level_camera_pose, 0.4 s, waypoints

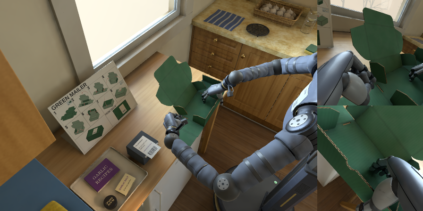R 321 1044 922, 11 99 -3, -96 11 26, 85, tips 15 -3 125, 21 97 125, 4 97 125, -13 98 122, -27 95 107. L 112 982 764, 58 55 60, 64 15 -75, 0, tips 21 -44 80, 18 -46 124, 6 -44 74, -10 -40 66, -23 -39 59. Base. Camera 1957, 0 76 65, 100 0 0
R580761480511599497404511526085t500500500i500500500m500500500r500500500l500500500 L528746441558555560564515425000t500500500i500500500m500500500r500500500l500500500 B500500500

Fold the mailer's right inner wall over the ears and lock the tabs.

R580763481513599497405514526088t500500501m500507500l499502499 L525746443565534568575480437000i500498500l500500501
